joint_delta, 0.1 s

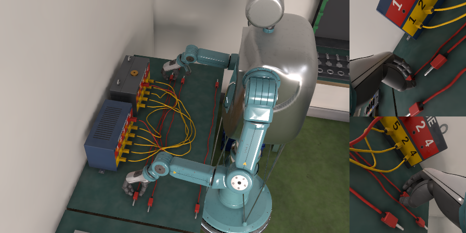R joints 1 12 0 100 0 -60 0, 442 -326 797, 0 -21 -98, 100 1 0, 22, tips 15 28 124, 24 65 125, 7 65 125. L joints 0 28 -3 96 12 -55 7, 439 392 797, 0 21 -98, -100 0 0, 22, tips 15 -28 124, 24 -65 125, 6 -65 125. Torso joints 384. Base. Camera 181 1093 2048, 11 -67 -73, -98 -19 3

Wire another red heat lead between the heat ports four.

R500500500499500500500496t500503500i500497500m500497500 L500500500499500500500497t500497500i500502500m500502500 B500500500
